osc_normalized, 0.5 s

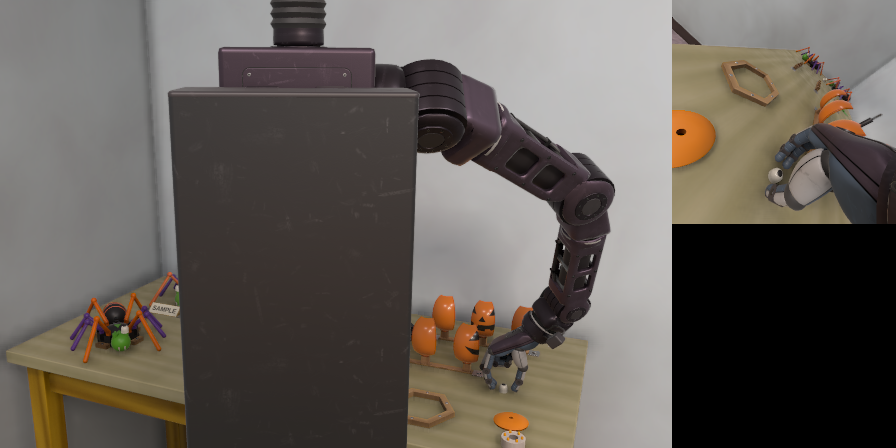R 355 -374 16, 1 0 -100, 42 91 0, 27, tips 12 20 105, 20 59 106, 6 59 106, -8 34 55, -18 33 50. Base. Camera -785 -23 611, 97 -3 -24, -3 -100 0

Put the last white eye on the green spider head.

[0.003, 0.000, -0.012, 0.000, 0.000, 0.000, 0.60, 0.000, 0.032, -0.002, -0.001, -0.042, 0.001, 0.000, -0.039, 0.000, 0.000, 0.000, 0.000, 0.000, 0.000, 0.000, 0.000, 0.000, 0.000]
